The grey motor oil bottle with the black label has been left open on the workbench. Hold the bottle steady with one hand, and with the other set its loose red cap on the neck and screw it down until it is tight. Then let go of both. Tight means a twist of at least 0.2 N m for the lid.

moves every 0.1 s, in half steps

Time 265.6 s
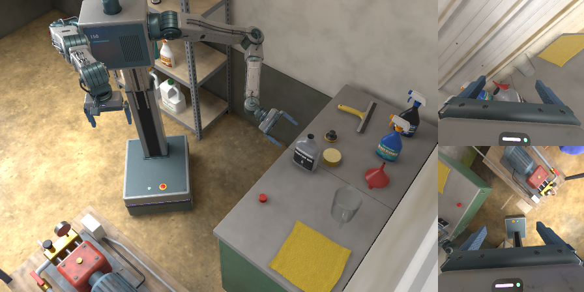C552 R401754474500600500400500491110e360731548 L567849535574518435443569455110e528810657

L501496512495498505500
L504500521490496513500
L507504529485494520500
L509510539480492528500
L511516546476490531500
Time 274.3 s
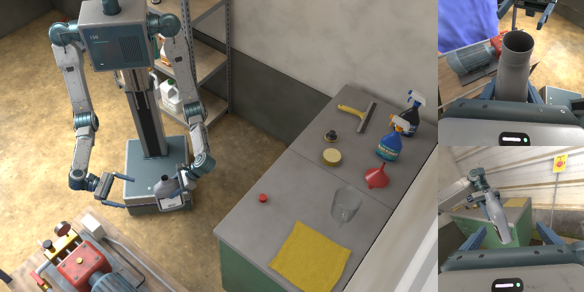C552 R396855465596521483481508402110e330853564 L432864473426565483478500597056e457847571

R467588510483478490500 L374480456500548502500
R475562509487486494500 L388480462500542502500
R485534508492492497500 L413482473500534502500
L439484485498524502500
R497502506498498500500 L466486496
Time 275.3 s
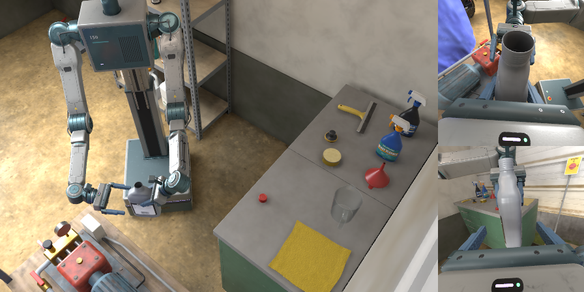C552 R391868466599515492492500400110e325850561 L409862464424565506508500600056e442827552

L499492506
hold
hold
hold
R499494506
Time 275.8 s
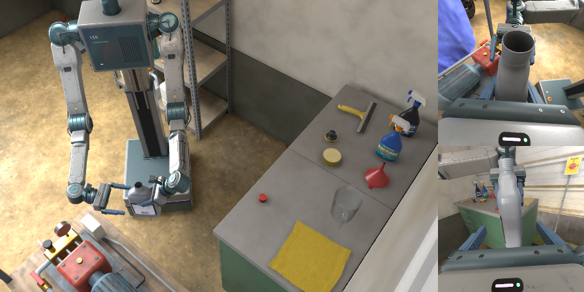C552 R391868466599515492492500400110e325850561 L409862464424564506508500600056e442827552

R499492508 L501490506
R499492510 L501490508
hold
hold
hold
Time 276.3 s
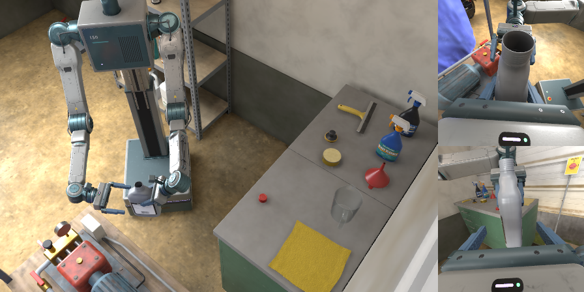C552 R391868467599515492492500400110e325851561 L409862465424564506508500600056e442828553

hold
R508496503
R520498502500500500491
R540500499
R559504499500500500480
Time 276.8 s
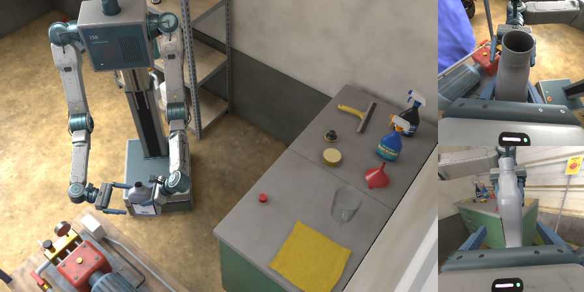C552 R394868466599515492492500400110e327850561 L409862465424564506508500600056e442828553

R575506497
R579506498500500500470
R571504499
R556504501500500500496
R538500501
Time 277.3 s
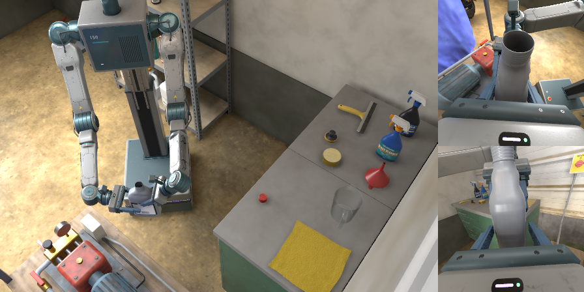C552 R408870465599515493492501400076e335845557 L409862465424564506508500600056e442828553

R522498503
R510496503
hold
hold
R499494506498500500460
R499494506498500500460
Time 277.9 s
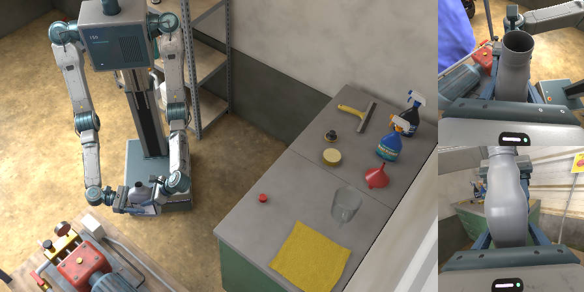C552 R411871464599515493492500400076e337843556 L409862465424564506508500600056e442828553

R499494506500500500460
hold
hold
R497496506500500500460
R497496506500500500490
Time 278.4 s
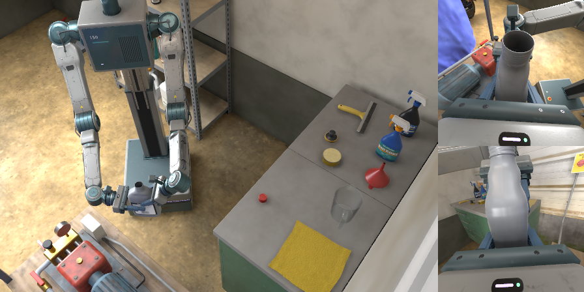C552 R411871465599515493492500400055e337843556 L409862465424564506508500600055e442828553

R498496504498500500490
R498494504498500500490
hold
R497494506
L499492506
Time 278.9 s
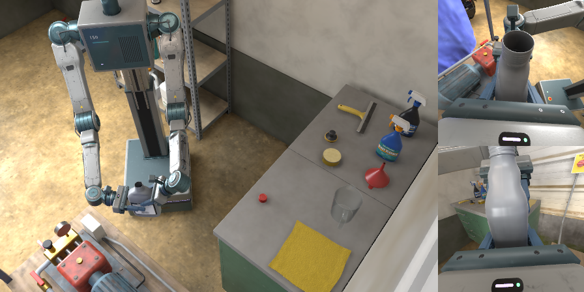C552 R411871464599515493493500400055e337843556 L409862465424564506508500600055e442828553

hold
R497496506500500500500
hold
hold
hold
